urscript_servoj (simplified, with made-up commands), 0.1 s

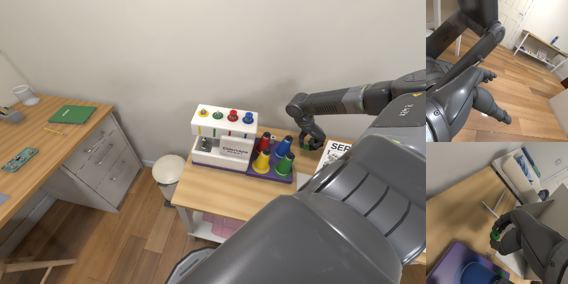R joints 5 96 -42 89 75 -83 137, 179 -659 849, -9 10 -99, -73 -69 -1, 19, tips 15 30 123, 24 65 125, 6 65 125, -10 40 59, -21 40 53. L joints -2 18 -26 31 41 -94 -107, -83 334 540, -77 44 -47, 51 86 -3, 96, tips 15 12 123, 21 -106 124, 4 -106 125, -13 -107 122, -28 -104 102. Torso joints 331. Base. Head -37 49. Camera 58 -50 1419, 51 -40 -76, -61 -80 1
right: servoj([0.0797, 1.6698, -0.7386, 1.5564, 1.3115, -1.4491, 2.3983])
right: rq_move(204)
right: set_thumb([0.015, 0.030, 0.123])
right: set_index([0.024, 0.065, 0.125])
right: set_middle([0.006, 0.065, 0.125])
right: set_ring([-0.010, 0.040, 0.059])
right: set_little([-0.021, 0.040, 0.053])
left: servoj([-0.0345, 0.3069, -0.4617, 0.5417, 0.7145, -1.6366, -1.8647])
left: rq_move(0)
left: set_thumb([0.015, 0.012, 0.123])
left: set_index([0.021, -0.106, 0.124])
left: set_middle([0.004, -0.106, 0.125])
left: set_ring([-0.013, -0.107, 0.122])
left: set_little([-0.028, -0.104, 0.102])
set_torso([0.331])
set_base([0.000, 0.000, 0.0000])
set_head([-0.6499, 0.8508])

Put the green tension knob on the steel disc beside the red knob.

right: servoj([0.0973, 1.8143, -0.7492, 1.7155, 1.3179, -1.4085, 2.3246])
right: rq_move(243)
right: set_thumb([0.016, 0.047, 0.118])
right: set_index([0.023, 0.056, 0.123])
right: set_middle([0.006, 0.055, 0.121])
right: set_ring([-0.010, 0.041, 0.057])
right: set_little([-0.021, 0.040, 0.052])
left: servoj([-0.0348, 0.3069, -0.4616, 0.5432, 0.7145, -1.6372, -1.8637])
set_base([0.000, 0.000, -0.0001])
